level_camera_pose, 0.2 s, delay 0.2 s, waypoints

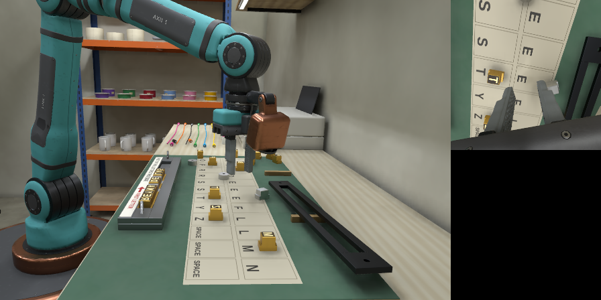R 36 187 665, 0 100 0, 89 0 46, 32. Camera 263, 1 22 98, 100 -3 0
R509547416500600500589500546032

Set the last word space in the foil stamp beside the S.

R517549413500600500587500550032
